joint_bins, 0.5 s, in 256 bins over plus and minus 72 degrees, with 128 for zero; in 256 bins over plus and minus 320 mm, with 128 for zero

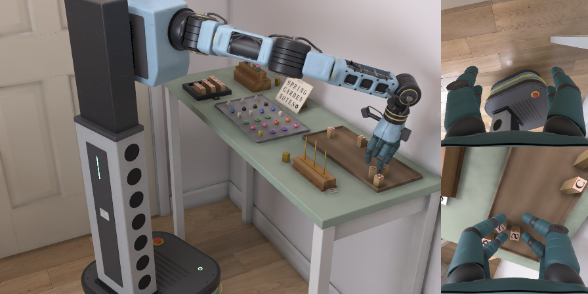R joints 70 88 -94 44 115 -83 -51, 285 -696 872, -1 21 -98, 100 5 0, 24, tips 19 -20 131, 19 20 131, -19 20 131, -19 -20 131. L joints 15 49 -102 63 -155 15 44, 145 377 465, 0 0 -100, 87 -49 0, 112, tips 19 66 131, 19 -66 131, -19 -66 131, -19 66 131. Torso joints 693. Base. Camera -977 -1303 1626, 64 61 -47, 69 -73 -1

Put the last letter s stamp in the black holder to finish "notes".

126 126 127 125 130 129 126 51 128 129 128 128 127 128 128 127 128 128 129 128 128 128 128 128 128 128 128 255 128 128 128 128 128 128 128 128 128 128 128 128 128 128 128 128
